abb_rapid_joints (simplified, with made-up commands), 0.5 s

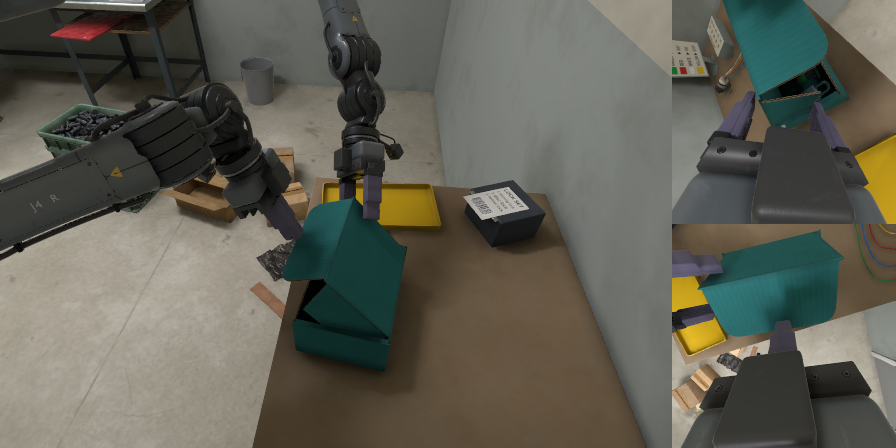R joints 28 -2 -58 91 -44 -84 85, 425 145 199, 44 16 -88, 33 -94 0, 0. L joints 63 68 -110 97 -4 13 -7, 471 277 154, 40 -64 -65, -69 26 -68, 78. Torso joints 605. Base. Camera 729 -185 651, -39 59 -70, 83 56 1
T_ROB_R: MoveAbsJ [27.5,-2.1,-58.5,90.8,-44.1,-83.8,85.2], v10, fine, tool0;
T_ROB_R: g_MoveTo 0.0;
T_ROB_L: MoveAbsJ [62.7,67.6,-110.3,96.9,-4.3,13.2,-7.1], v10, fine, tool0;
T_ROB_L: g_MoveTo 78.0;
Set_torso [605.3];
Set_base [0.0,0.0,0.0];

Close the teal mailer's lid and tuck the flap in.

T_ROB_R: MoveAbsJ [33.9,-0.6,-68.0,81.4,-36.0,-73.3,86.3], v150, fine, tool0;
T_ROB_L: MoveAbsJ [69.0,66.1,-112.8,96.8,-15.2,14.0,-0.5], v60, fine, tool0;
T_ROB_L: g_MoveTo 77.6;
